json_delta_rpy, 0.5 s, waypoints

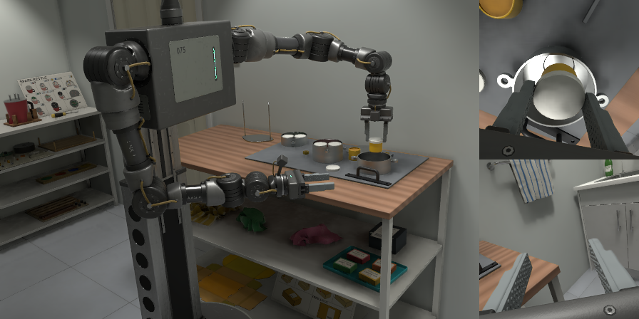R 476 137 932, 80 61 0, 61 -80 0, 64. L 435 633 926, 0 0 -100, 98 18 0, 53. Base. Camera 1043 -1015 1438, -58 75 -32, 80 59 -7

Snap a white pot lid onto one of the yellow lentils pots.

{"right": {"position": {"x": -0.1, "y": -0.1, "z": 0.0}}, "left": {"position": {"x": -0.1, "y": 0.1, "z": -27.0}, "grip": 0.37}, "base": {"forward": 0.2, "left": 0.0, "turn_left": 0.0}}
